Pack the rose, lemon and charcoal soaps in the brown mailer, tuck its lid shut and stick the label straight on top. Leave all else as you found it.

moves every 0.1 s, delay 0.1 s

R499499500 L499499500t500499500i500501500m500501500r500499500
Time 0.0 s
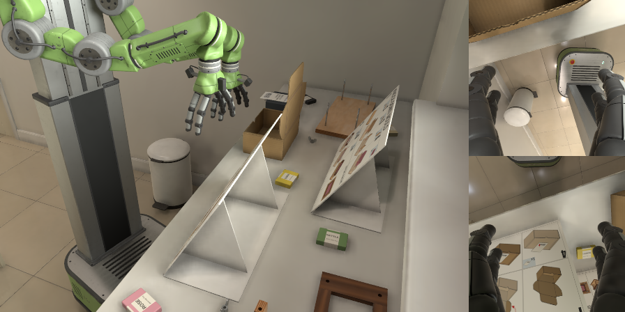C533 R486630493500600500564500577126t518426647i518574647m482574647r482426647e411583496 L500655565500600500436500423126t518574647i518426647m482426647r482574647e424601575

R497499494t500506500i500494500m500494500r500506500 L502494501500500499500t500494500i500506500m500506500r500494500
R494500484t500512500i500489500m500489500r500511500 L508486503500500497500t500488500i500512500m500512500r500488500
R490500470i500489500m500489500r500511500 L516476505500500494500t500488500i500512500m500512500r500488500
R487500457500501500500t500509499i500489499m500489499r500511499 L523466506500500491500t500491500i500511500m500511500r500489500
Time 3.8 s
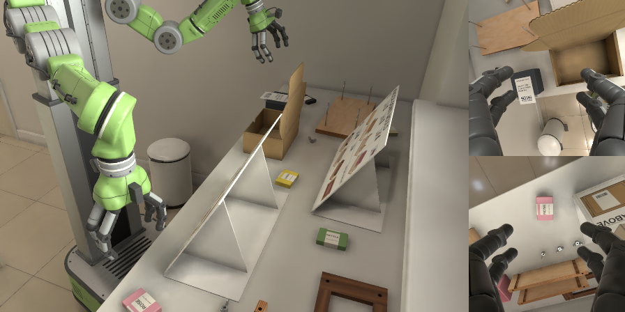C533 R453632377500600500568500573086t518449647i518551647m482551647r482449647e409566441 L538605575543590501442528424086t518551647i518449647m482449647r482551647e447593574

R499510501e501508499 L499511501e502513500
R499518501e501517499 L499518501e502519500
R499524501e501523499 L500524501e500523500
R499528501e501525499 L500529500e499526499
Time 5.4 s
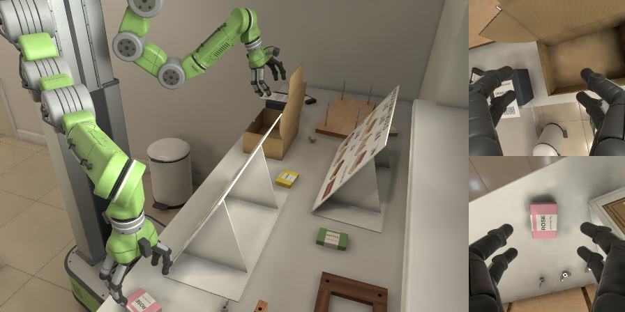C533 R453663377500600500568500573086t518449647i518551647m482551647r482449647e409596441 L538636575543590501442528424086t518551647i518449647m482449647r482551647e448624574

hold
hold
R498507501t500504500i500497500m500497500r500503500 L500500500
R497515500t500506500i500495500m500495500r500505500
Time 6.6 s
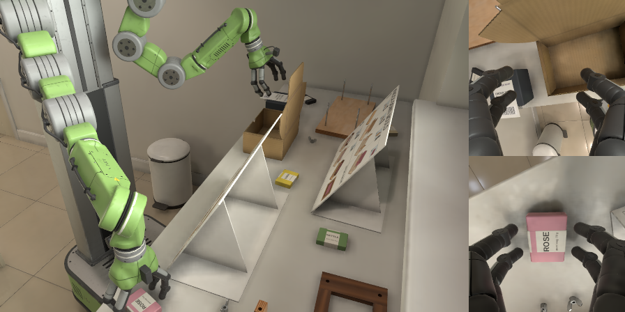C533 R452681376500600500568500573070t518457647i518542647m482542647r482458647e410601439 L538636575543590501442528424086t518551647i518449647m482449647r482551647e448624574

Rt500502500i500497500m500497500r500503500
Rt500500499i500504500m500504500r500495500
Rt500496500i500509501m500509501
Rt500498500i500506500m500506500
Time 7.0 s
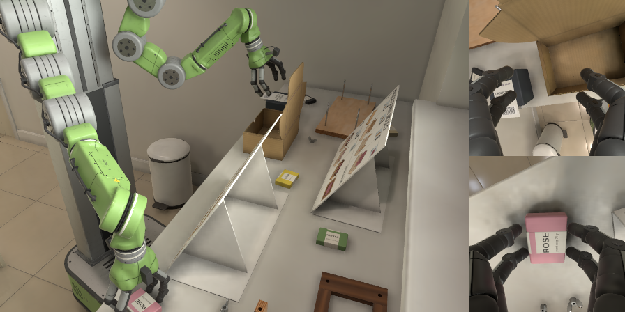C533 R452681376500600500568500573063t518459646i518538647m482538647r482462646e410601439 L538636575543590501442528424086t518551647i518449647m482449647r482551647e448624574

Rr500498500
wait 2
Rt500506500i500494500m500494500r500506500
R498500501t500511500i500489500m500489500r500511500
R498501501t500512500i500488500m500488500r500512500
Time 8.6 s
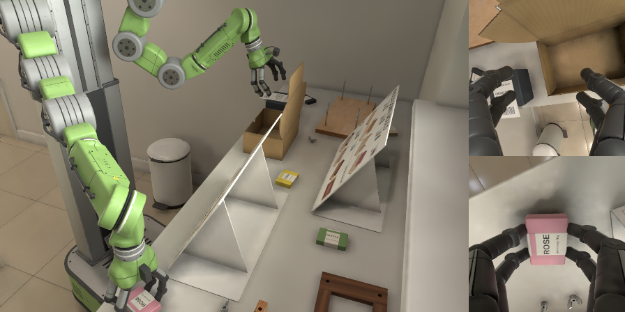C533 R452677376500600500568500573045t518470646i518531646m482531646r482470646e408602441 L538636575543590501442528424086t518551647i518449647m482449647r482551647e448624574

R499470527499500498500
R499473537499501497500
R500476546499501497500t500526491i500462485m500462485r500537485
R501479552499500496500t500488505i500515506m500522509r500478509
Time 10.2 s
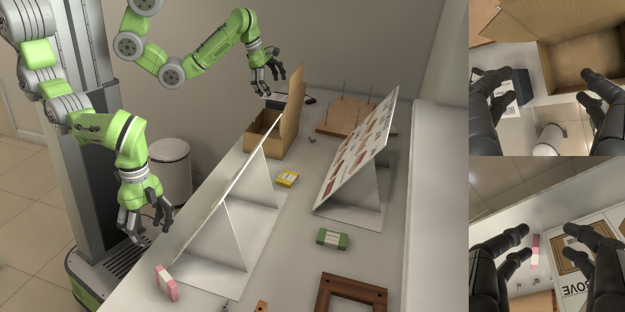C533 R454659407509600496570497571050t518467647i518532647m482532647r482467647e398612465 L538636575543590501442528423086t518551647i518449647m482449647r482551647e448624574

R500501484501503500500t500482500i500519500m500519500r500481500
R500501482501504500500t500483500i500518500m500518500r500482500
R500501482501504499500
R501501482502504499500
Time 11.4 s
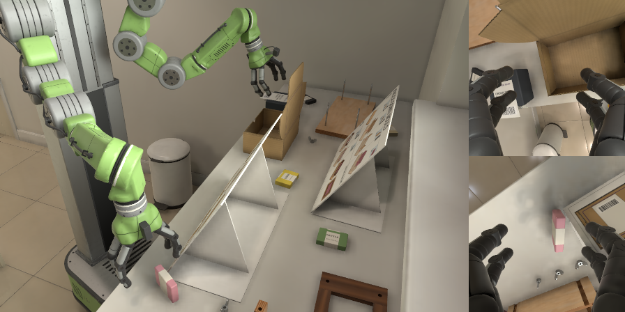C533 R457662386509600500579493561100t518442647i518558647m482557647r482442647e406603447 L538636575543590501442528424086t518551647i518449647m482449647r482551647e448624574

R506505486
R505505486
R505505487
R504503490
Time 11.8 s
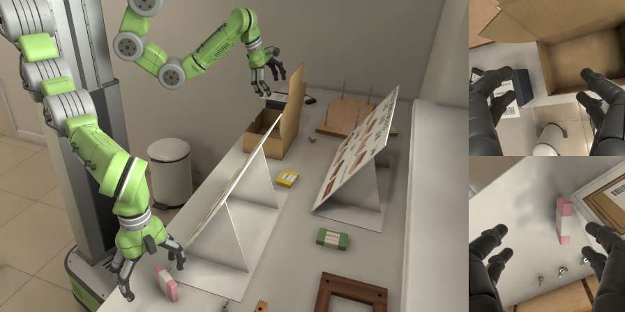C533 R459665380508600501579493561100t518442647i518558647m482557647r482442647e410599442 L538636575543590501442528424086t518551647i518449647m482449647r482551647e448624574

R503502494
hold
hold
hold
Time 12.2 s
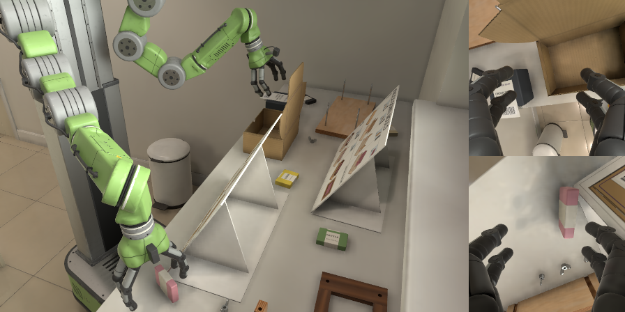C533 R461666377508600500579493561100t518442647i518558647m482557647r482442647e411597440 L538636575543590501442528424086t518551647i518449647m482449647r482551647e448624574

R499501500500500498500
R499505499502500497500
R499509499503500496500
R499510498503500495500
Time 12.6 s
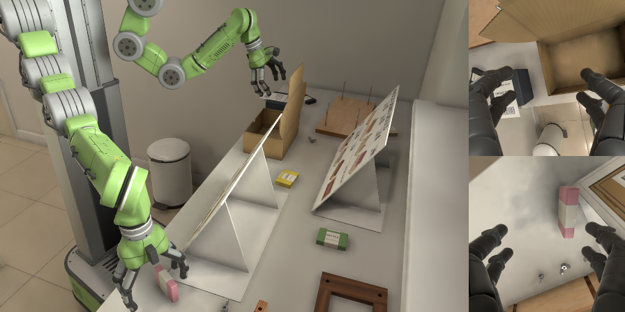C533 R461667377511599502579490561100t518442647i518558647m482557647r482442647e410597439 L538636575543590501442528423086t518551647i518449647m482449647r482551647e448624574

R499512499503500496500
R499511499502500497500
R498511500501500498500
R496509500
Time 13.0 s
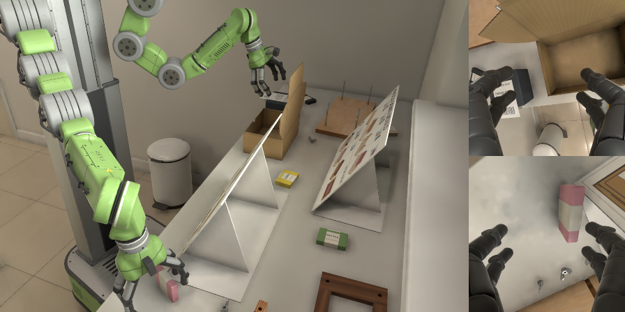C533 R461673376516599506578484561100t518442647i518558647m482557647r482442647e409597436 L538636575543590501442528424086t518551647i518449647m482449647r482551647e448624574

R494504498499500500500
R491502497499500501500
R490500496498500502500
R491499497498500502500
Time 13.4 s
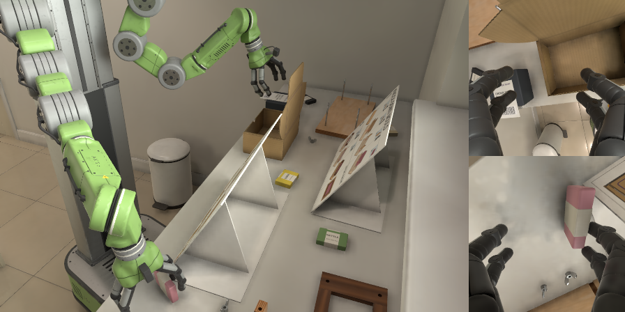C533 R458675375515599505578485561100t518442647i518558647m482557647r482442647e408598436 L538636575543590501442528424086t518551647i518449647m482449647r482551647e448624574

R493499498499500502500
R494500499499500501500
hold
R498499501
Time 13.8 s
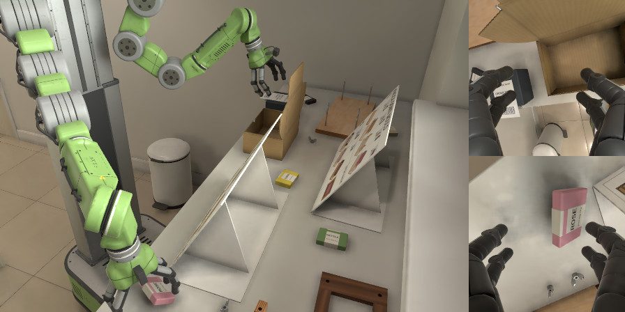C533 R456675373513599503578487561100t518442647i518558647m482557647r482442647e408599436 L538636575543590501442528424086t518551647i518449647m482449647r482551647e448624574

hold
hold
R499500503500500502500
R498500504499500503500
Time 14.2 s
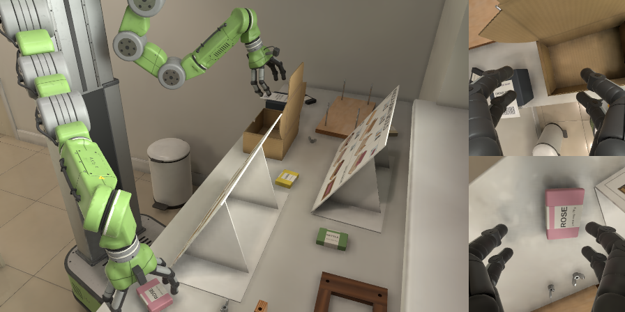C533 R456675373513599503578488561100t518442647i518558647m482557647r482442647e408599436 L538636575543590501442528424086t518551647i518449647m482449647r482551647e448624574

R498501507498500505500
R498502509498500506500
R499502509498500507500
R498503508498500507500
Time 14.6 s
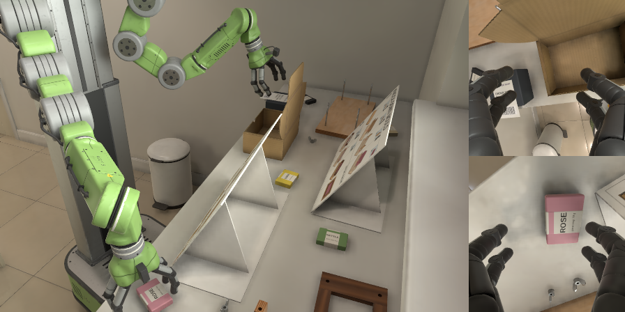C533 R455676376506600501579495561100t518442647i518558647m482557647r482442647e410600439 L538636575543590501442528424086t518551647i518449647m482449647r482551647e448624574

R499506507
R498509504500500502500
R499509502
R499506501
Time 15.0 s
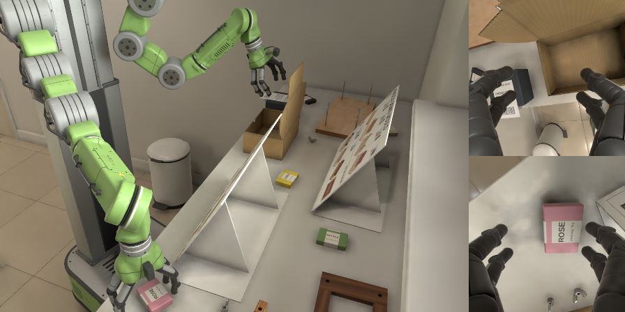C533 R455679378500600500579500561100t518442647i518558647m482557647r482442647e411600439 L538636575543590501442528424086t518551647i518449647m482449647r482551647e448624574

R499503501
hold
hold
hold
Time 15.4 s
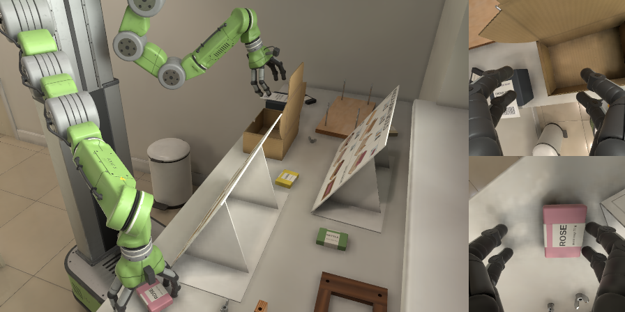C533 R455681378500600500579500561100t518442647i518558647m482557647r482442647e411600439 L538636575543590501442528424086t518551647i518449647m482449647r482551647e448624574

Rt500507500i500496500m500495500r500504500
Rt500513500i500490500m500490500r500510500
Ri500489500m500489500r500511500
Ri500489500m500489500r500511500
Rt500503500i500489500m500489500r500511500
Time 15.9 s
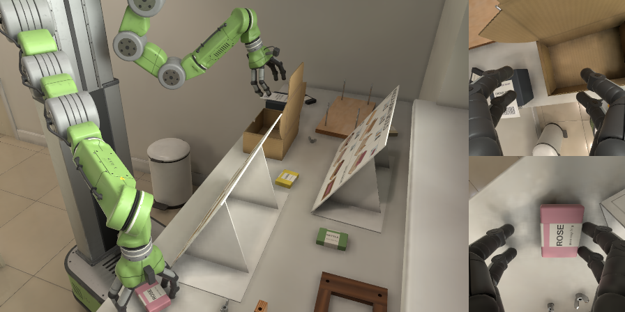C533 R455681378500600500579500561079t518454647i518549647m482548647r482451647e411600439 L538636575543590501442528424086t518551647i518449647m482449647r482551647e448624574

Rt500503500i500489500m500488500r500511500
Rt500504500i500489500m500488500r500512500
Rt500507500i500488500m500488500r500512500
Rt500509500i500490500m500495500r500505500
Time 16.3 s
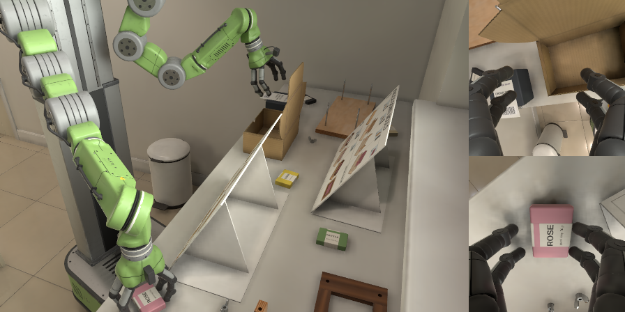C533 R455681378500600500579500561063t518458647i518537647m482535647r482464647e411600439 L538636575543590501442528424086t518551647i518449647m482449647r482551647e448624574

Rt500512500i500494500m500495500r500506500
Rt500501499i500498499m500498499r500503499
Rt500506498i500486496m500485496r500516496
Rt500517495i500468489m500468489r500533489
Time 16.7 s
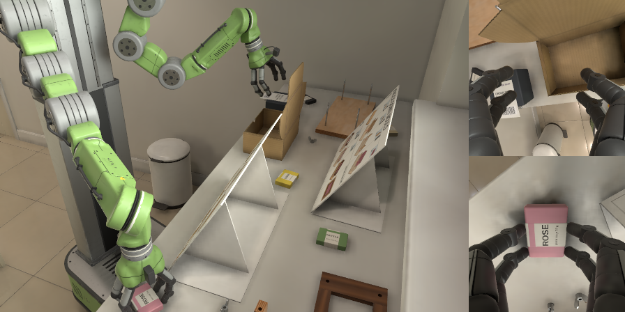C533 R455681378500600500579500561051t518466647i518532647m482532647r482467647e411600439 L538636575543590501442528424086t518551647i518449647m482449647r482551647e448624574

R499499501t500530489i500455478m500455478r500547477
Rt500531488i500455477m500454477r500550475
Rt500530489i500456478m500456478
Ri500457479r500548477
Rt500529490m500456479
Rt500528490m500457479
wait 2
R499499501i500458480r500547478
R499500501
hold
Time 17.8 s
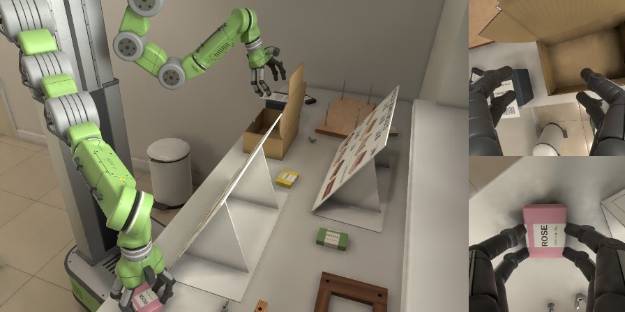C533 R455681377500600500579500561045t519468646i518529646m482529646r482468646e411600439 L538636575543590501442528424086t518551647i518449647m482449647r482551647e448624574

R499500502
hold
R499501501
hold
hold
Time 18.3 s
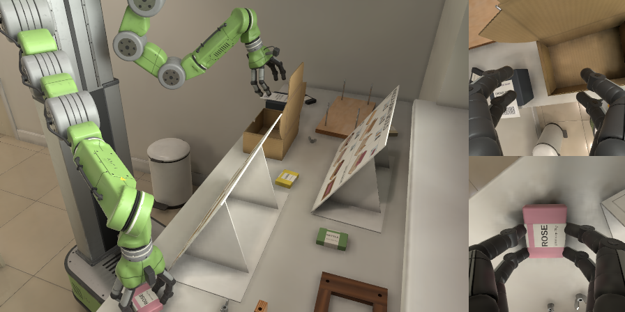C533 R455681377500600500579500561045t519468645i518529646m482529646r482468646e411600439 L538636575543590501442528423086t518551647i518449647m482449647r482551647e448624574

hold
R497494502
R494486503
R488477506
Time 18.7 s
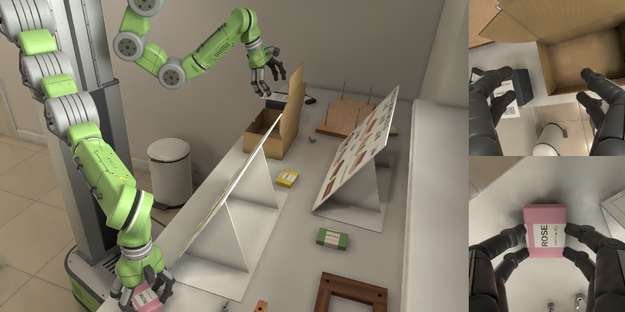C533 R454679378500600500579500561045t519468646i518529646m482529646r482468646e410601440 L538636575543590501442528424086t518551647i518449647m482449647r482551647e448624574

R482471511
R481471518500499499500
R485474524500499499500
R492479532500499498500
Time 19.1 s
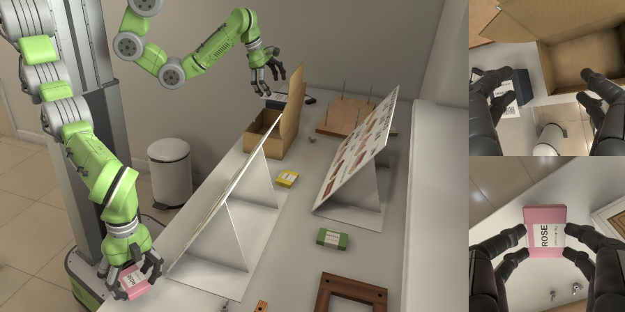C533 R448668384502600499579499562045t519468646i518529646m482529646r482468646e403607449 L538636575543590501442528423086t518551647i518449647m482449647r482551647e448624574

R500482539499499498500
R506485545499498497500
R511486549499498496500e490506534 Le501501500
R512486550499498496500
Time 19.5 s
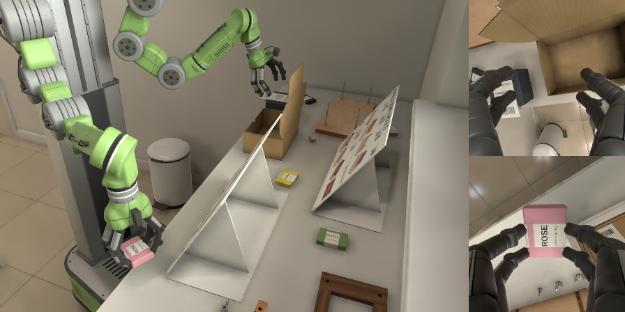C533 R450661402507600496577497564045t519468646i518529646m482529646r482468646e398612463 L538636575543590501442528423086t518551647i518449647m482449647r482551647e448624574

R513486551499498496500
R512488551499498495500
R513487550499498495500
R513487550499498496500
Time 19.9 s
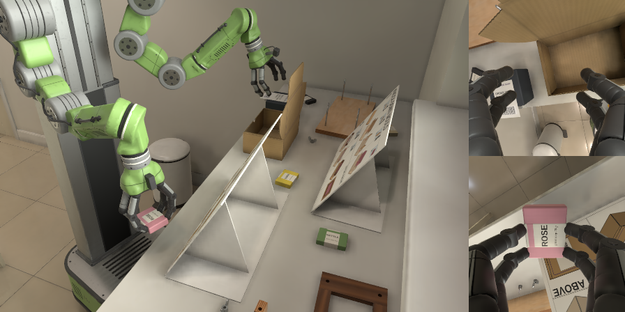C533 R455655422514599493575494566045t519468646i518529646m482529646r482468646e393616477 L538636575543590501442528423086t518551647i518449647m482449647r482551647e448624574

R513487550499497496500
R512487551499497495500
R512487551499498495500
R512487550499498495500
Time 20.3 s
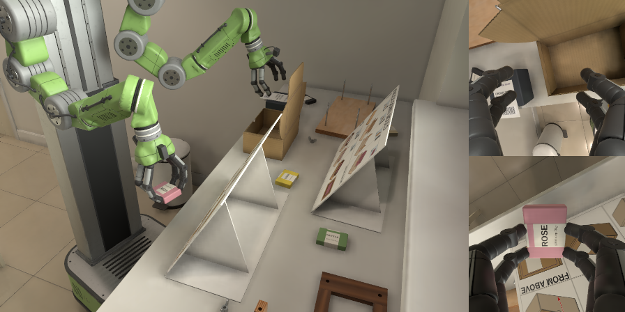C533 R461650443520598491573491568045t519468646i518529646m482529646r482468646e388618487 L538636575543590501442528423086t518551647i518449647m482449647r482551647e448624574

R512487549499498496500
R510489540499498496500
R507492529
R503496516500499498500
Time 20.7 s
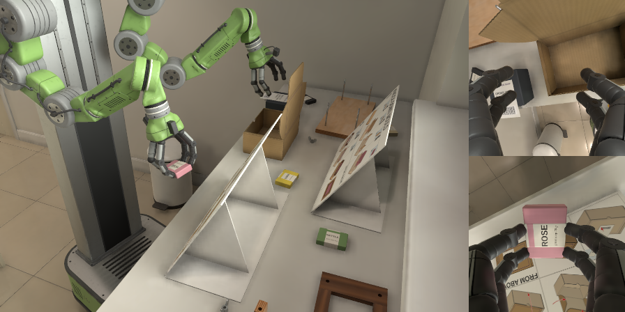C533 R466646459525596490570489570045t519468646i518529646m482529646r482468646e385619492 L538636575543590501442528423086t518551647i518449647m482449647r482551647e448624574

hold
hold
hold
hold
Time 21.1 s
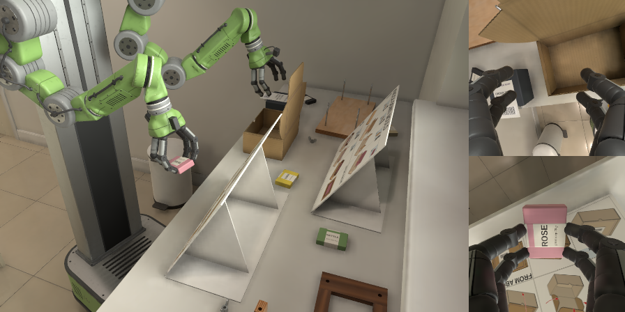C533 R466645461526596490570488570045t519468646i518529646m482529646r482468646e385619492 L538636575543590501442528424086t518551647i518449647m482449647r482551647e448624574

hold
R499500500
R499500499
hold
R499499500
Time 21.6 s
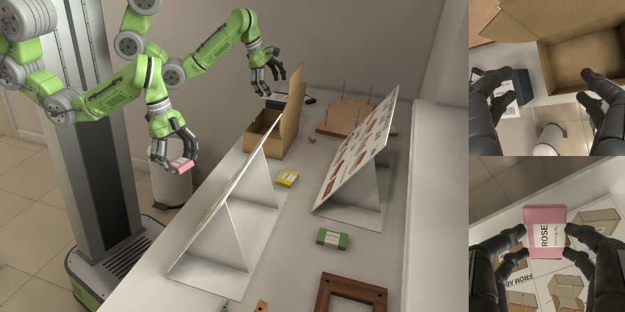C533 R466646460526596490570488570045t519468646i518529646m482529646r482468646e385619492 L538636575543590501442528423086t518551647i518449647m482449647r482551647e448624574

hold
B500501501
B501507508
B503518521
B504531537
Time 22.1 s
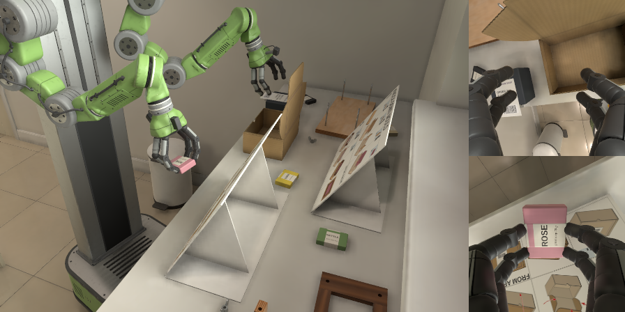C533 R470646464527596491568487572045t519468646i518529646m482529646r482468646e389619494 L538635580543590502444529422086t518551647i518449647m482449647r482551647e450624578

B505542551
B505551561
B506556567
B505558569
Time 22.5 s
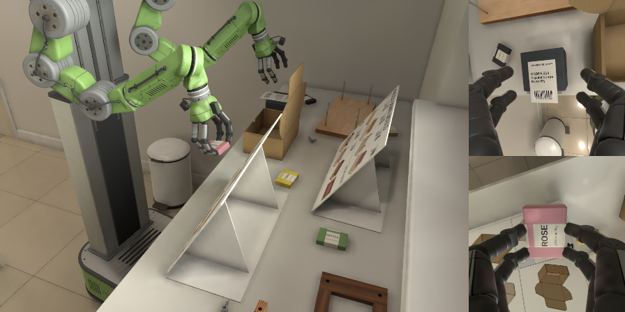C533 R498646494528596495555488582045t519468646i518529646m482529646r482468646e412619510 L547636620542590509458528414086t518551647i518449647m482449647r482551647e458624602

B505556567
R496498499500500500500 B505550561
B504541551
R498500497 B503530537
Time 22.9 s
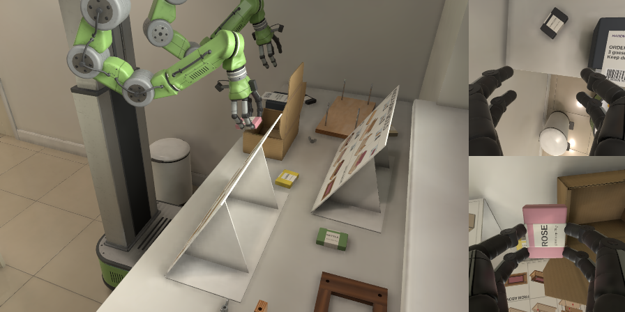C533 R520645530528596499540489591045t519468646i518529646m482529646r482468646e433619530 L546636663540590516473528408086t518551647i518449647m482449647r482551647e462624629

B502518522
hold
hold
hold
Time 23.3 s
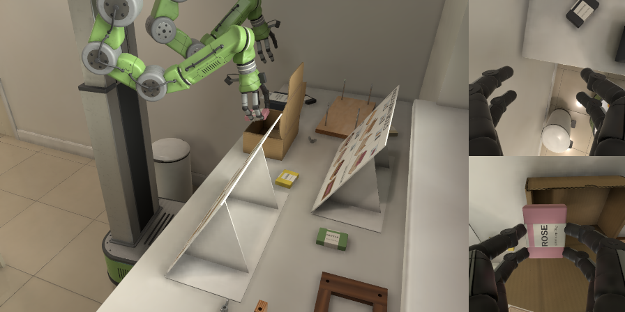C533 R524646538528596501536489592045t519468646i518529646m482529646r482468646e437619535 L544636671539590518477528407086t518551647i518449647m482449647r482551647e462624635

hold
hold
hold
hold
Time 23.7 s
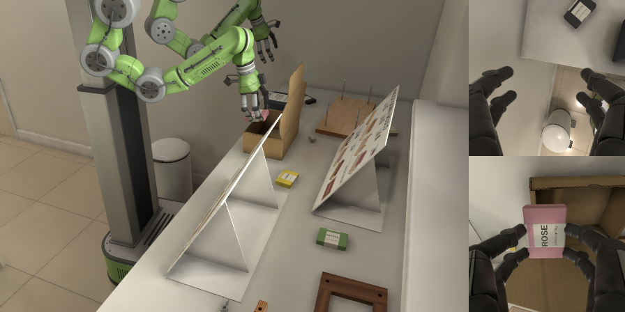C533 R524646538528596501536488592045t519468646i518529646m482529646r482468646e437619535 L544636671539590518477528407086t518551647i518449647m482449647r482551647e462624635

hold
hold
R503503503500500502500 L509502497500503502500
R509506511501500505500 L522507496500507504500
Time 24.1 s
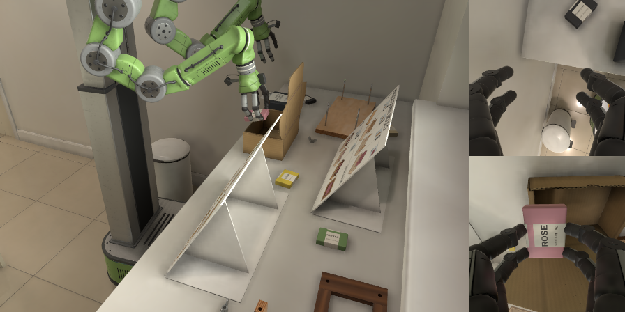C533 R524647539526597501537489592045t519468646i518529646m482529646r482468646e438619535 L547637671538591517474528408086t518551647i518449647m482449647r482551647e464624636

R516510520500500509500 L537513496500512507500
R520511527500501511500 L545516495500515509500
R521512531500501512500 L541513495500514508500
R519510530500501512500 L529509496500510505500
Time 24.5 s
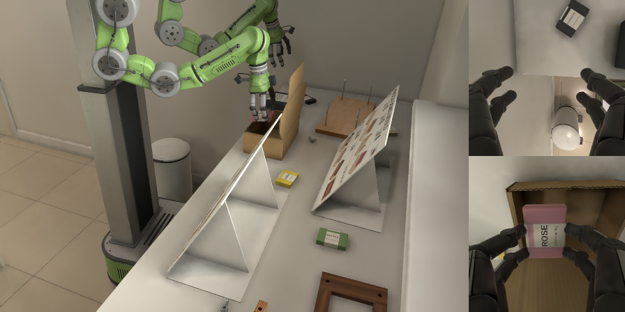C533 R532651548512599501539495592045t519468646i518529646m482529646r482468646e452615538 L562642669530595511456524413086t518551647i518449647m482449647r482551647e479620640

R512506525500500510500 L514504497500506502500
R505502519500500507500
R500499510500500504500
R499498504
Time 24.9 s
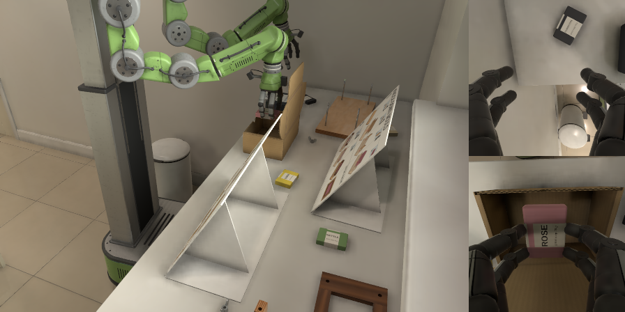C533 R535653557500600500539500592045t519468646i518529646m482529646r482468646e462610542 L566644668529595509451523416086t518551647i518449647m482449647r482551647e482619640

R499499500
hold
hold
hold
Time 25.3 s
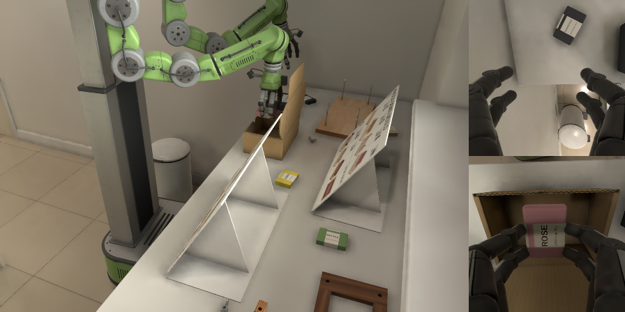C533 R536653557500600500539500592045t519468646i518529646m482529646r482468646e462610542 L566644668529595509451523416086t518551647i518449647m482449647r482551647e482619640

L498498499
hold
hold
hold
R502507498
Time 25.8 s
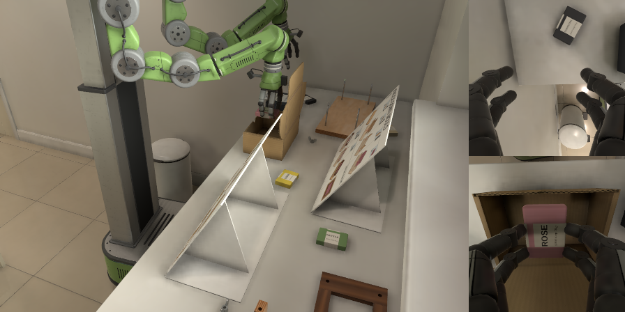C533 R535653557500600500539500592045t519468646i518529646m482529646r482468646e462610542 L566644668529595509451523416086t518551647i518449647m482449647r482551647e482619640

R504516497
R504527496
R504534497
R502538498
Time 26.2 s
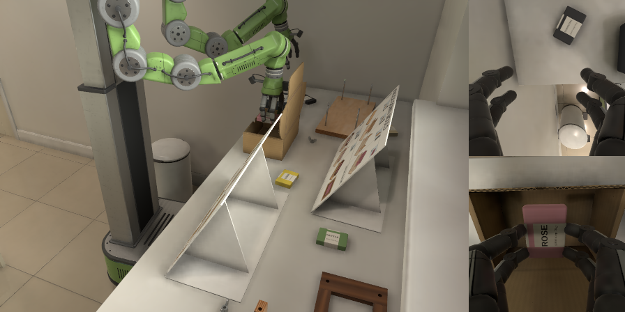C533 R537661556500600500539500592045t519468646i518529646m482529646r482468646e463615542 L566644668529595509451523416086t518551647i518449647m482449647r482551647e482619640

R499538499
R498533500
R498527500 L498498500
R499518500
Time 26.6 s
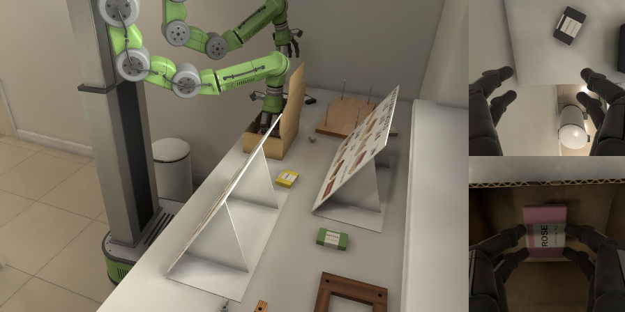C533 R538676556499600500539500592045t519468646i518529646m482529646r482468646e462621542 L566644668529595509451523416086t518551647i518449647m482449647r482551647e482619640

R499510499
R499504499
hold
hold
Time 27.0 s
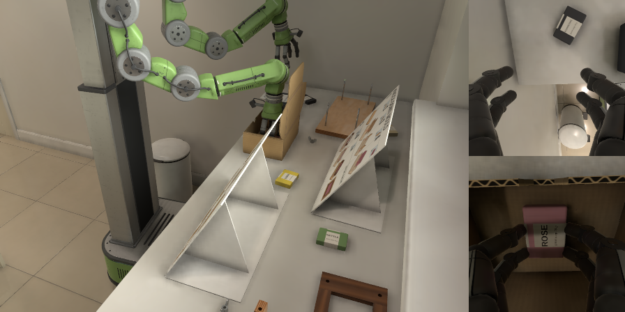C533 R538680556500600500539500592045t519468645i518529646m482529646r482468646e462622542 L565643668529595509451523416086t518551647i518449647m482449647r482551647e482619641

hold
Rt500521494i500467487m500466487r500537486 L505505494500503502500
Rt500507498i500488497m500488497r500514497 L512511489500507505500
Rt500499500i500500501m500500501r500500501 L521519483500512509500
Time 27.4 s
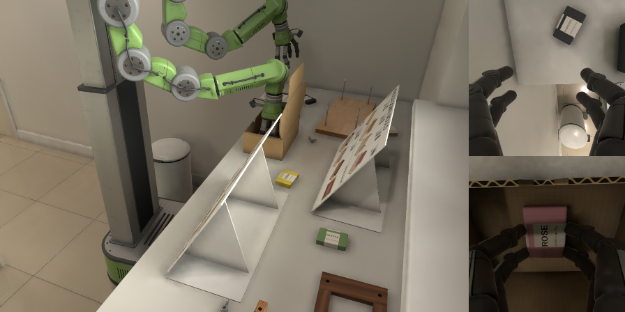C533 R538680556500600500539500592046t519468646i518529646m482529646r482467646e462622542 L567645667527596508448522417086t518551647i518449647m482449647r482551647e485618640

R499500499t500499500i500501500m500501500r500499500 L526523478500515511500
R499498499t500498500i500501500m500501500r500499500 L528524477500516511500
R498496499t500498500i500502500m500502500r500499500 L526523478499515510500
R498489500t500495500i500507500m500507500r500495500e500498500 L523521480499514509500e533490498
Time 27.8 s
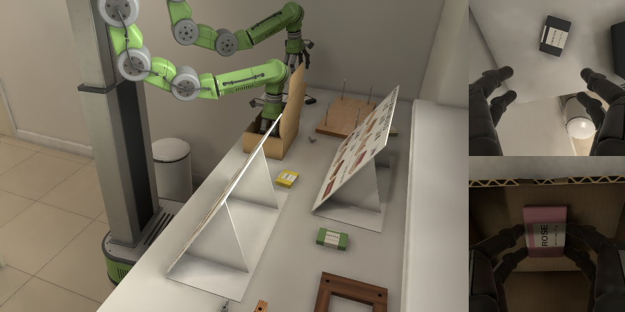C533 R538680556500600500539500592051t519465646i518532646m482531646r482465647e462621542 L577655659513599504430512430086t518551647i518449647m482449647r482551647e499613640

R498482500t500489501i500514500m500515500r500488500e502491500 L521519481499514508500
R498474500t500484501i500518500m500518500r500484500 L516515485499511506500
R498467499t500488501r500488500 L512509489498508504500
R496464496500498499500t500494500 L505506494
